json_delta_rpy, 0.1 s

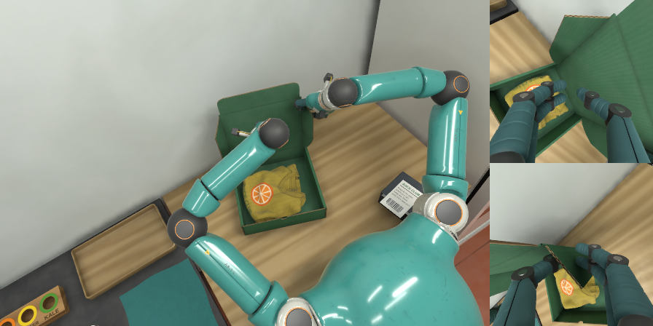R 547 -169 289, 60 1 -80, -54 -73 -42, 14, tips 0 -17 146, 12 14 147, -12 14 146. L 552 31 290, 60 0 -80, 55 -72 42, 15, tips 0 17 146, 12 -15 147, -12 -15 147. Base. Camera -66 297 1189, 52 -19 -83, -54 -83 -15

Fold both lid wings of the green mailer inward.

{"right": {"rotation": {"roll": -0.7, "pitch": 0.2, "yaw": 0.5}, "grip": 0.09}, "left": {"position": {"x": 0.2, "y": 0.6, "z": 2.3}, "rotation": {"roll": 0.8, "pitch": 0.1, "yaw": -0.9}, "grip": 0.22}}
